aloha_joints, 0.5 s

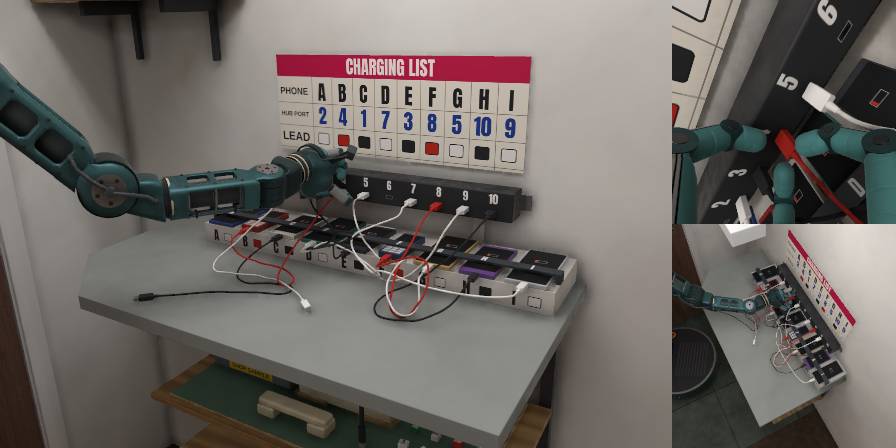R joints 6 33 56 105 -33 78, 763 58 138, 75 38 -54, -49 -23 -84, 27, tips 0 -26 138, 17 10 136, -17 10 136. Torso joints 726. Base. Camera 145 -1018 491, 46 82 -33, 87 -50 -3
[0.098, 0.578, 0.973, 1.833, -0.577, 1.353, 0.18, 0.000, -0.026, 0.138, 0.017, 0.010, 0.136, -0.017, 0.010, 0.136, 0.726, 0.000, 0.000, 0.000]

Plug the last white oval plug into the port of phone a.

[0.101, 0.573, 0.985, 1.821, -0.578, 1.367, 0.15, 0.000, -0.020, 0.137, 0.017, 0.010, 0.136, -0.017, 0.010, 0.137, 0.726, 0.000, 0.000, 0.000]
